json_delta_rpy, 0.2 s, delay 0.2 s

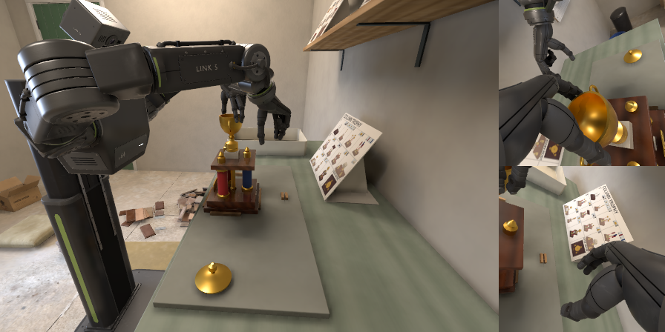R 585 -130 287, 0 1 -100, 64 77 1, 53, tips 13 6 105, 20 72 106, 6 72 105, -8 34 55, -18 33 50. L 462 21 313, -1 0 -100, -59 81 0, 81, tips 14 10 103, 20 -89 104, 5 -89 105, -9 -34 51, -18 -34 46. Base. Camera 567 -709 440, -6 93 -37, 100 6 0

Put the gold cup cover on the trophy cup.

{"right": {"position": {"x": -2.8, "y": -5.3, "z": -3.6}, "grip": 0.53, "thumb": {"thumb_x": -0.1, "thumb_y": 6.9, "thumb_z": 0.0}, "index": {"index_x": 0.0, "index_y": -6.8, "index_z": 0.0}, "middle": {"middle_x": 0.0, "middle_y": -4.8, "middle_z": 0.0}}, "left": {"position": {"x": 0.3, "y": -0.1, "z": 6.4}, "little": {"little_x": -0.3, "little_y": 0.1, "little_z": 1.0}}}
